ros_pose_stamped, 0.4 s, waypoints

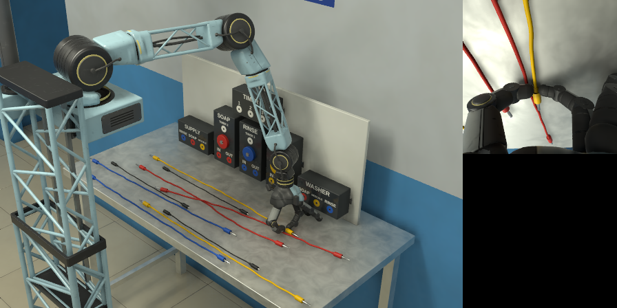R 613 -326 6, -4 -13 -99, 98 -18 -1, 7, tips 0 -23 156, 30 124 158, 0 8 161, -30 124 157. Camera -898 -1564 1382, 62 62 -48, 71 -71 0
pose: {position: {x: 0.6126, y: -0.3258, z: 0.0057}, orientation: {x: 0.766, y: 0.640, z: -0.055, w: 0.039}}
gripper: {position: 0.0075}
thumb: {thumb_x: 0.0000, thumb_y: -0.0231, thumb_z: 0.1557}
index: {index_x: 0.0303, index_y: 0.1241, index_z: 0.1576}
middle: {middle_x: 0.0000, middle_y: 0.0077, middle_z: 0.1607}
ring: {ring_x: -0.0303, ring_y: 0.1245, ring_z: 0.1568}

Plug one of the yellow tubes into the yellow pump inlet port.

pose: {position: {x: 0.6125, y: -0.3251, z: 0.0166}, orientation: {x: 0.766, y: 0.639, z: -0.055, w: 0.040}}
gripper: {position: 0.0000}
thumb: {thumb_x: 0.0000, thumb_y: -0.0100, thumb_z: 0.1517}
index: {index_x: 0.0303, index_y: 0.1141, index_z: 0.1656}
middle: {middle_x: 0.0000, middle_y: -0.0106, middle_z: 0.1479}
ring: {ring_x: -0.0303, ring_y: 0.1131, ring_z: 0.1658}
